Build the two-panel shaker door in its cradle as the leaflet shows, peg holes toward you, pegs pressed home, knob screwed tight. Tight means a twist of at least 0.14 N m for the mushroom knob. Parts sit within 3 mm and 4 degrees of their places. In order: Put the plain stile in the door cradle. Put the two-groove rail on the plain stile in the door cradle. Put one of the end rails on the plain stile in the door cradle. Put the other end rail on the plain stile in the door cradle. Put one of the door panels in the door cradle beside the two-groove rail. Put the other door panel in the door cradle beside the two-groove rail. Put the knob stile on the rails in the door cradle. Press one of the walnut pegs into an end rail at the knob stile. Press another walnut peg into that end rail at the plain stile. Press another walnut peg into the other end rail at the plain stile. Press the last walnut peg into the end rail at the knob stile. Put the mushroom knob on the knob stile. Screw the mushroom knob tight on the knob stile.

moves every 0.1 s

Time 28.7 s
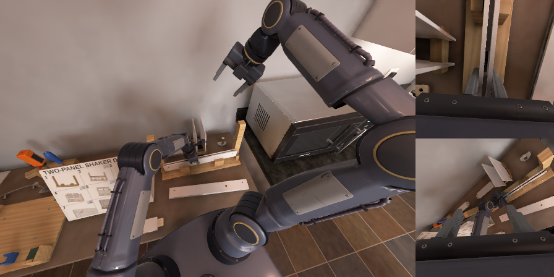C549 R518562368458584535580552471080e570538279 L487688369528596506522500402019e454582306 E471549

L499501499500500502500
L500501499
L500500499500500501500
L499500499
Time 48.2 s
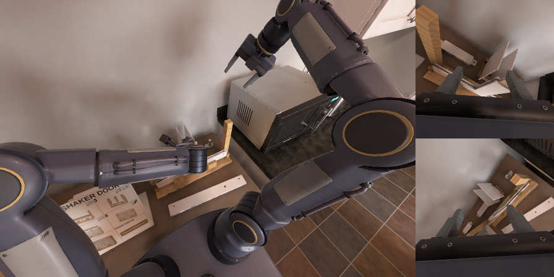C549 R528560378458584535580552471080e564536284 L467618342459566563558465574079e430545274 E471549

L461477492507477480500
L460480493507476481500
L459482493507475481500
L457485494507474481500e479495473
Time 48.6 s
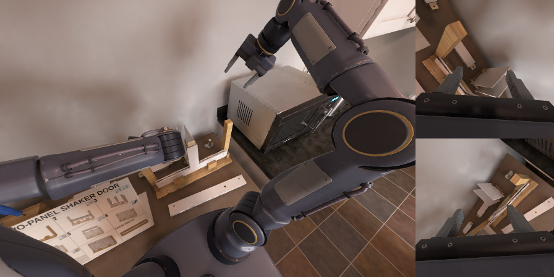C549 R528560378458584535580552471080e564536284 L450610340458572555517446583079e420541261 E471549

L456488494507475482500e481497475
L456492494507475484500
L455495494508473484500
L455499495508473484500
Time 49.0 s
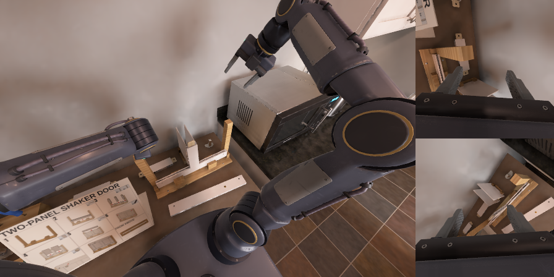C549 R528560378458584535580552471080e564536285 L432607338457577547473439575079e414539251 E471549

L455502496507473485500
L454505496507472486500
L455508496507472486500
L456511496508472487500
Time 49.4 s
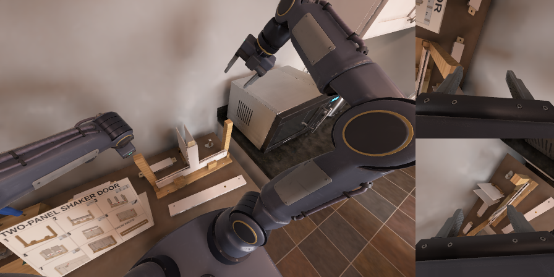C549 R528560378458584535580552471080e565536285 L414610337457582538436443551079e410540246 E471549

L457513496508472488500
L458515496508471489500
L459517497507471489500
L460518497507471490500
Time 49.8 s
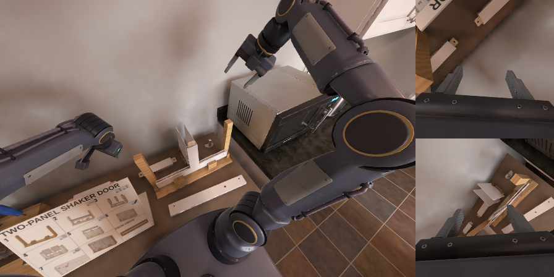C549 R528560378458584535580552471080e565536284 L396617337457586528413452513079e407541247 E471549

L461520497507471491500
L462522497507471492500e487511511
L461523497508470492500
L463524497508470493500
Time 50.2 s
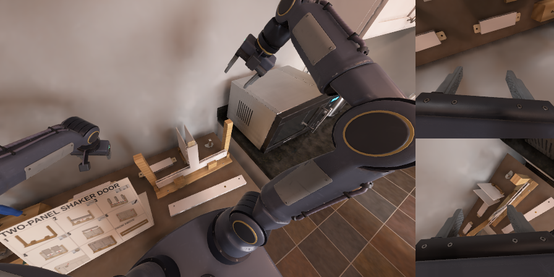C549 R528560378458584535580552471080e565536284 L382625336457588520411462476079e402545251 E471549

L464526497507470494500
L465528497507469494500
L466528497507469495500
L467528496507469496500
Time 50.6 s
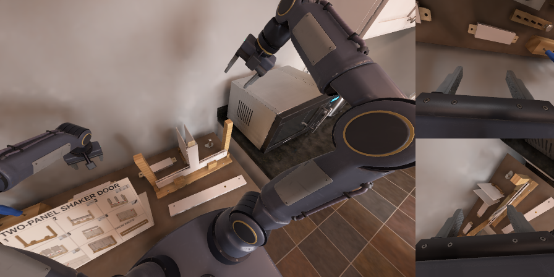C549 R528560378458584535580552471080e565536284 L366638336459591509431475432079e398551258 E471549

L467529496507469497500
L468530495507469498500
L469531495507469498500e486524518
L471531494506470499500
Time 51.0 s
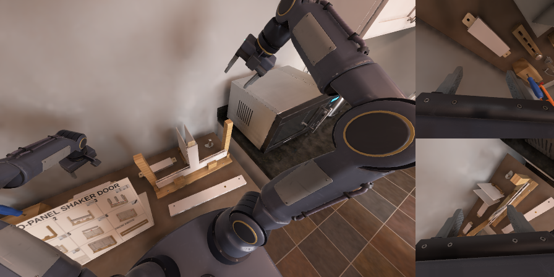C549 R528560378458584535580552471080e565536284 L353650334460592499466484407079e394560266 E471549

L472533493506469500500
L474536492506469501500
L478537491506469502500
L483540490506469502500
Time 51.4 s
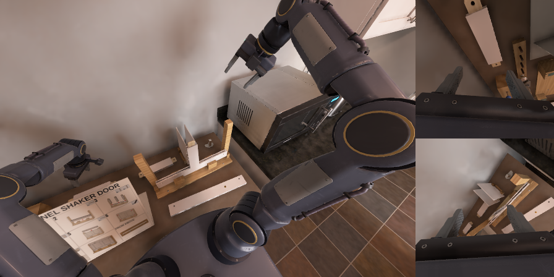C549 R528560378458584535580552471080e565536284 L343665331462592489510492401079e390570273 E471549

L488542490506470503500
L494545491505475503500
L498546493504481502500e494532515
L500539496502488502500e495528511
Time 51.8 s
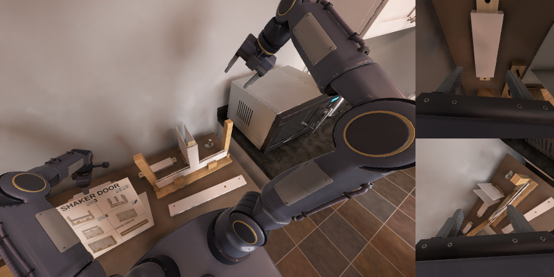C549 R528560378458584535580552471080e565536284 L340684328464592482542499409079e388582280 E471549

L500530497501493501500
L501516499501497501500
L500506499
hold
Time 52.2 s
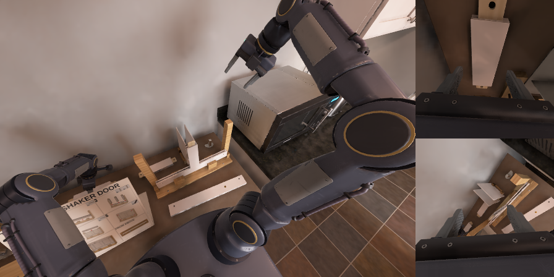C549 R528560378458584535580552471080e565536284 L340690328464591481546500411079e387588283 E471549

L500499499
L500500499
L499507498
L498515498
L499520498
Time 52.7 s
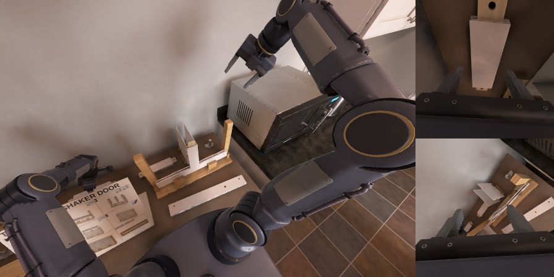C549 R528560378458584535580552471080e565536284 L340692328464591481546500411079e387590283 E471549

L500521499
L500518499
L500514499
L500507499
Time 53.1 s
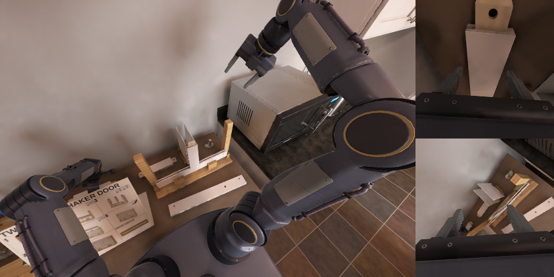C549 R528560378458584535580552471080e565536284 L340701328464591481546500411079e386596285 E471549

L501502499
hold
L501499499500500500460
L500499499500500500460
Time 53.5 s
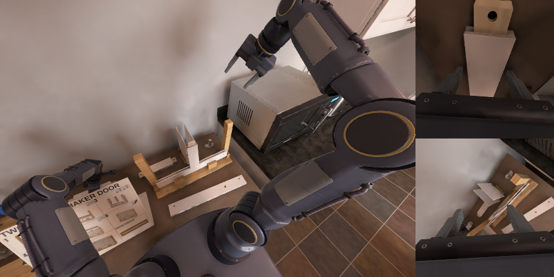C549 R528560378458584535580552471080e565536284 L340702327464591481546500411078e386596285 E471549

L500499499500500500460
L500499499500500500460
L501499499500500500460
L500499499500500500490
L500499500500500500490
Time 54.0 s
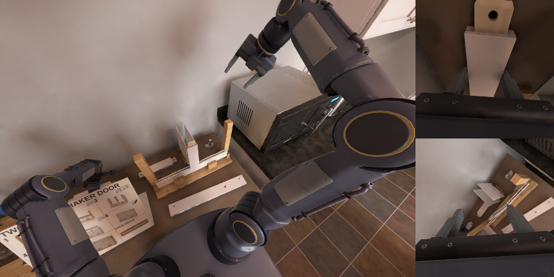C549 R528560378458584535580552471080e565536284 L340702327464591481546500411057e386596285 E471549

L500499500500500500490
hold
L501499499
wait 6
L501499500
hold
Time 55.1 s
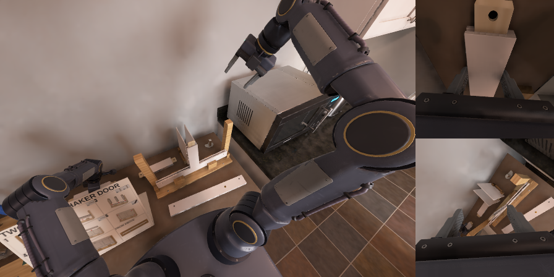C549 R528560378458584535580552471080e565536284 L340702328464591481546500411057e387597285 E471549

hold
hold
L500489499
L500477499
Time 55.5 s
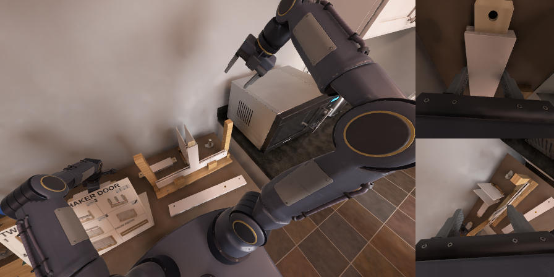C549 R528560378458584535580552471080e565536284 L340701328464591481546499411057e387596285 E471549

L500467499
L501462498
L502453497500501500500e502469486
L505445496500504499500e503463482
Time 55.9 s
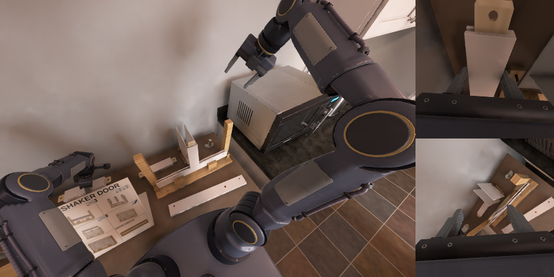C549 R528560378458584535580552471080e565536284 L340682327464591482545500411057e388584281 E471549

L510440496499510499500e507458478
L516442496498516498500e510458477
L521444497496521499500e511460475
L523450498496525499500e511465475
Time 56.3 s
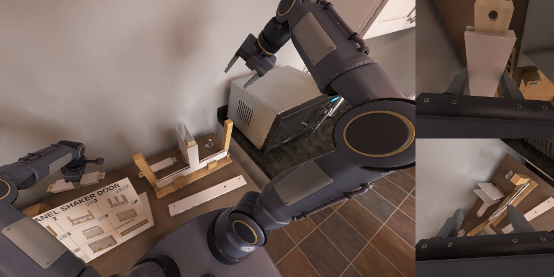C549 R528560378458584535580552471080e565536284 L347659326462592488522496402057e391567271 E471549

L526454500496528499500
L528456500495528499500
L530459501495528500500
L532459502495529501500
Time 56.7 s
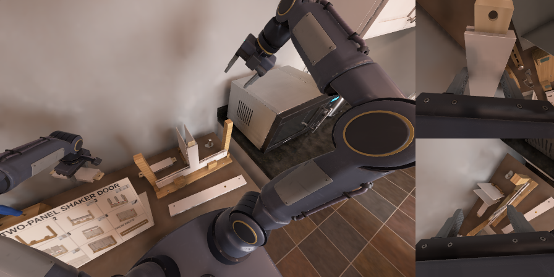C549 R528560378458584535580552471080e565536284 L359642327459591499480490402057e397554260 E471549

L534461502495528502500
L536463503494527502500
L537465504494528503500
L538467504494528504500
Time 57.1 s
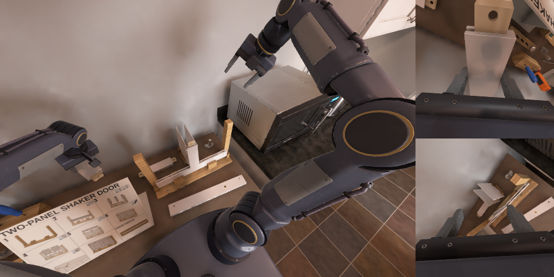C549 R528560378458584535580552471080e565536284 L373627328457590508445481419057e403545252 E471549

L540468504494527505500
L542469505494527505500
L542472505494527506500
L542473506494527506500
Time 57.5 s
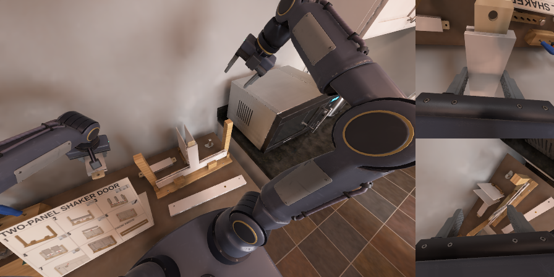C549 R528560378458584535580552471080e565536284 L388616330455588517422471444057e408541246 E471549

L543475506494527507500
L545476507494527508500
L547478508494527509500e506497502
L547481508494526510500
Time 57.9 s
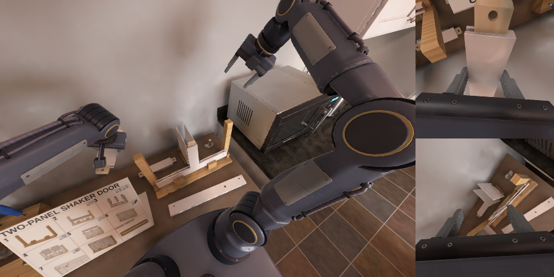C549 R528560378458584535580552471080e565536285 L409606334454584528411456485057e412539244 E471549

L546483508493525510500
L548484509493525511500
L549486509494525511500
L549488509494525512500
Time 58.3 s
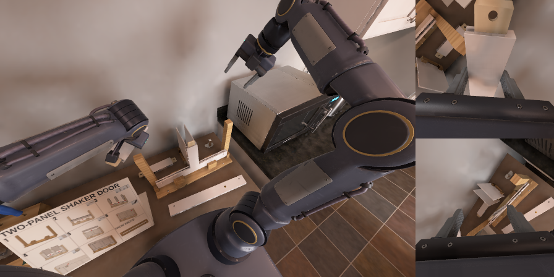C549 R528560378458584535580552471080e565536284 L429600337453580538420443520057e416538249 E471549

L549490510493525513500
L550493511493525514500
L549496512493524514500
L549498511494524515500e519506529
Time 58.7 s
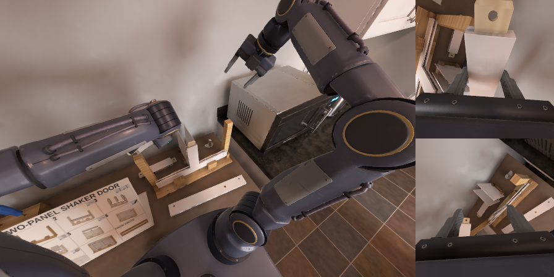C549 R528560378458584535580552471080e564536284 L447598342452575545442434547057e422539259 E471549

L550500512494524515500
L548502512494523516500
L548504513493522517500
L548506513493522517500
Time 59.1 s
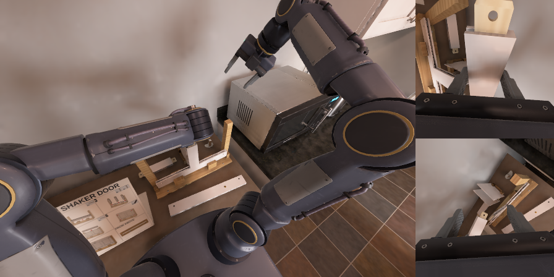C549 R528560378458584535580552471080e564536284 L470599348452568555482430570057e433542270 E471549

L548509514493522518500
L546512514494521518500
L546515514494521519500e536518524
L544515514494520519500
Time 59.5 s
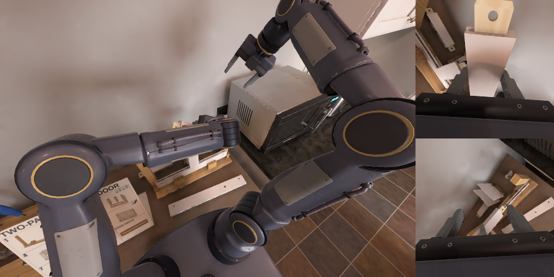C549 R528560378458584535580552471080e564536284 L489604354452561564522438576057e448548280 E471549

L543518515494520520500
L541519516495519520500
L541523517494519521500
L539525517494518521500
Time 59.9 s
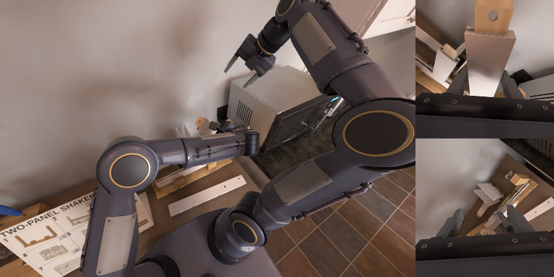C549 R528560378458584535580552471080e564536284 L506613361453553571558457570057e464557287 E471549

L537528518494518522500e537530513
L534530519495517522500e535533512
L532533521495516522500
L530536523495514521500
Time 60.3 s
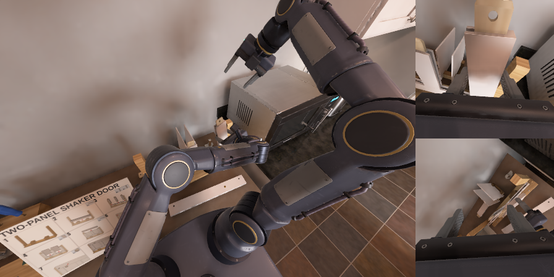C549 R528560378458584535580552471080e564536284 L520627370455544578582485556057e479570291 E471549

L524538524496511516500
L516537524498508511500
L507528522499505506500
L500520517
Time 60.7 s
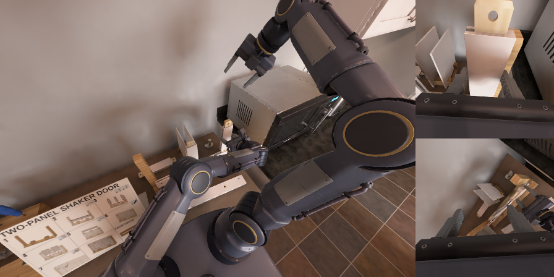C549 R528560378458584535580552471080e564536284 L527640379457541580588500547057e490586294 E471549

L497510509
L498503503501500500500
hold
hold
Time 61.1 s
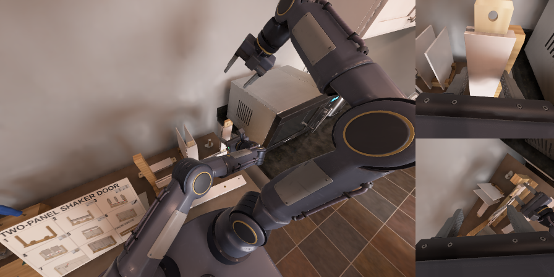C549 R528560378458584535580552471080e564536284 L526642381457540581588500547057e490589295 E471549

L499499498
hold
L499499499
L498499500
L498501501
L497502501
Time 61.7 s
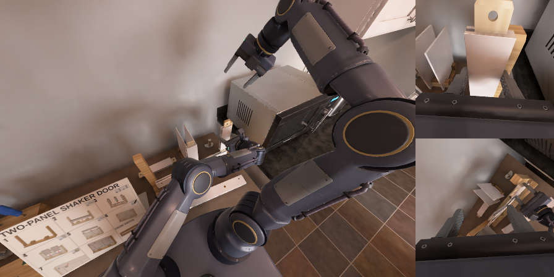C549 R528560378458584535580552471080e564536284 L526643381457540581588500547057e490589295 E471549

L498503500
L498503499
L499504499
L499505499
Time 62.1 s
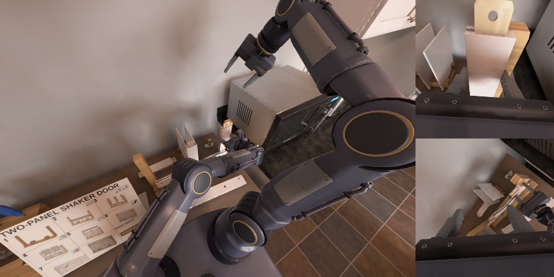C549 R528560378458584535580552471080e564536284 L525644382457540581588500547057e490590295 E471549

L499505499
L500504499
L500504499
L500504498
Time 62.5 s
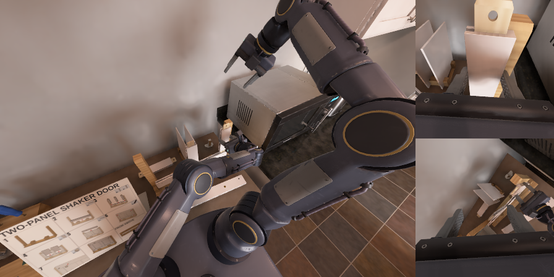C549 R528560378458584535580552471080e564536284 L526647382457540581588500547057e491592295 E471549

L499505498
L499505498e500507503
L499505499
L499504499
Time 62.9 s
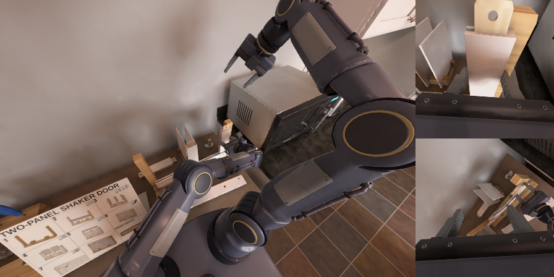C549 R528560378458584535580552471080e564536284 L525650382457540581588499547057e490594296 E471549

L499504498
L500504498
L500504499500499501500
L500503499
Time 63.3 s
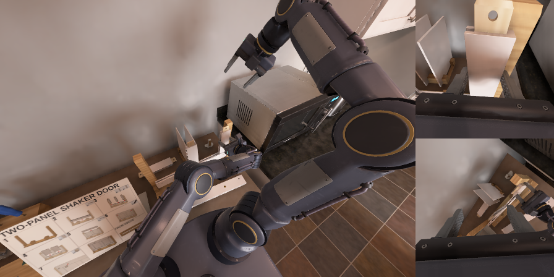C549 R528560378458584535580552471080e564536284 L526651382457540581588500548057e491595296 E471549

L499503498
L499502498
L499502498
hold
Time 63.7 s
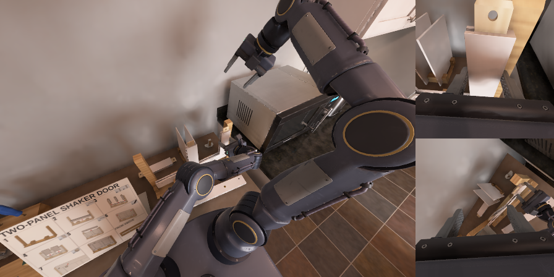C549 R528560378458584535580552471080e564536284 L526653382456540580588500548057e492596296 E471549

L499502499
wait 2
L500500498500500500516
L500499498
hold
L500498498
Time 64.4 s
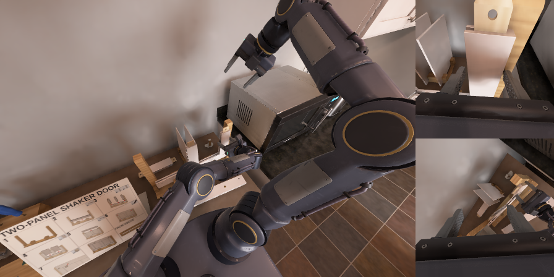C549 R528560378458584535580552471080e564536284 L526653382456540580588500548073e492596296 E471549

L500498498
hold
hold
L501498497
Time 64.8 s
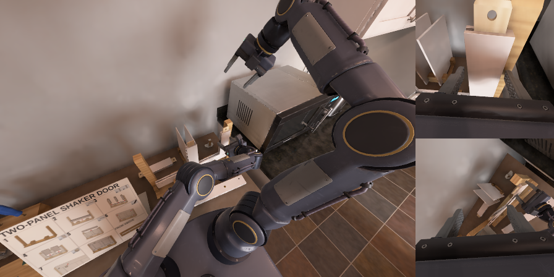C549 R528560378458584535580552471080e564536284 L526653382456540580588500548073e492596296 E471549

L505494488
L511489478
L514486473
L513487474
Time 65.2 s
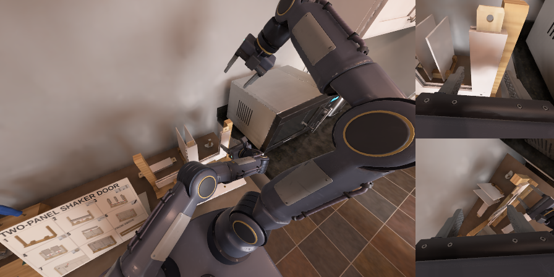C549 R528560378458584535580552471080e564536284 L530649374456540581588500548073e493592293 E471549

L508491483
L503495492
hold
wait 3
L499500499
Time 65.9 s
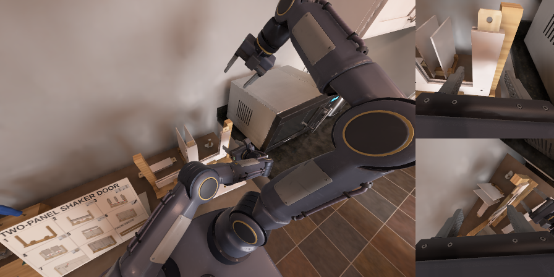C549 R528560378458584535580552471080e564536284 L532647371456540580588500548073e495589292 E471549

hold
hold
L499499498
hold
hold
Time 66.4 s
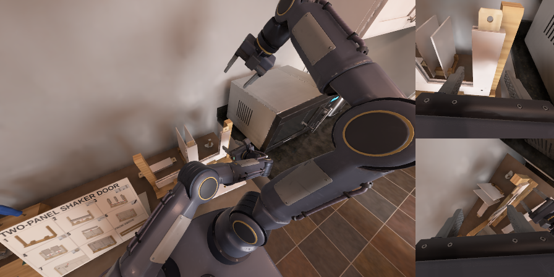C549 R528560378458584535580552471080e564536284 L532647371456540580588500548073e494589292 E471549

B500503495
B499510482
B498520464
B498528448
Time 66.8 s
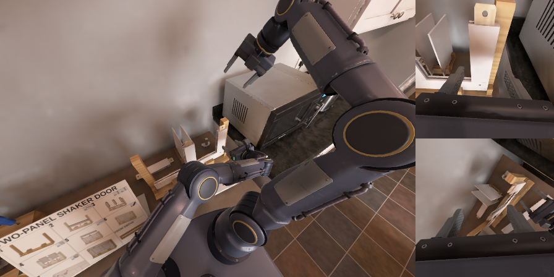C549 R527560378458584534580552471080e564536283 L531648370456540580588500548073e494589291 E471549

B498533438
B498534437
B498531443
B498524456
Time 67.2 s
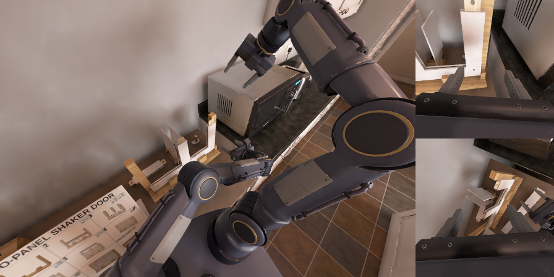C549 R528560378458584535580552471080e565536287 L532647371456540580588500548073e495589293 E471549

B499513476
hold
hold
hold
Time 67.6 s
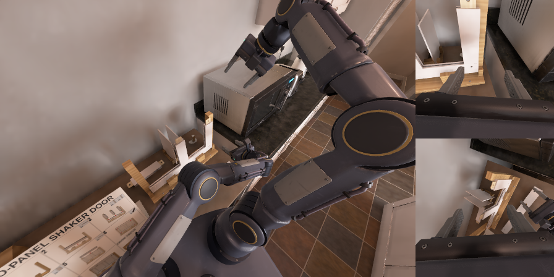C549 R528560378458584535580552471080e564536284 L532648371456540580588500548073e495590292 E471549

hold
R498498497 L497497498500500500506
L488490503500500499500
L476480509500499496500
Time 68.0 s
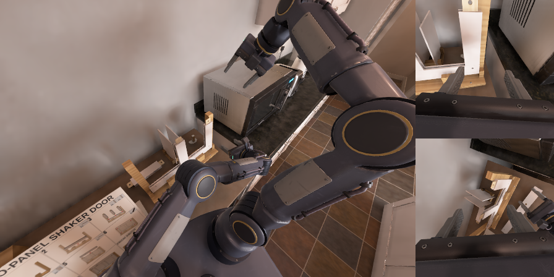C549 R528560378458584535580552471080e564536285 L530646371456540580588500548073e493588292 E471549

L463470514501498490500
L456467515501497485500
L452466516501495480500
L451467515501494478500e442469505
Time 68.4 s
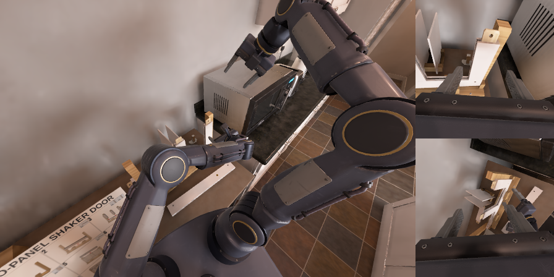C549 R528560378458584535580552471080e564536284 L514634378461547579584482552079e475573295 E471549

L451470514500493477500
L450472513500493477500
L448473512499492477500
L446475511499492478500
